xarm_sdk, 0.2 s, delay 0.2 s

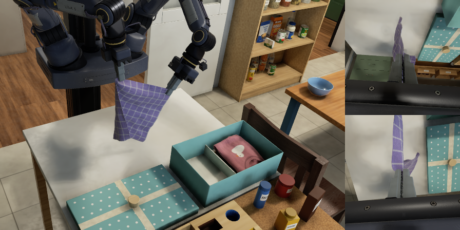R 557 -122 358, 0 16 -99, 100 0 0, 2. L 558 70 253, 0 -57 -82, 100 0 0, 2. Base. Camera 1465 -562 945, -66 48 -58, 53 84 10
right.set_servo_cartesian([556.7, -121.9, 358.1, 179.8, -9.0, 89.8])
right.set_gripper_position(12)
left.set_servo_cartesian([557.8, 70.0, 253.4, -179.9, 34.8, 90.2])
left.set_gripper_position(14)
base.move(0.0, 0.0, 0.0)

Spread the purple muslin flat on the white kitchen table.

right.set_servo_cartesian([571.5, -112.4, 333.0, 179.5, -11.0, 90.2])
right.set_gripper_position(23)
left.set_servo_cartesian([573.4, 95.6, 266.8, -179.7, 24.0, 90.3])
left.set_gripper_position(17)
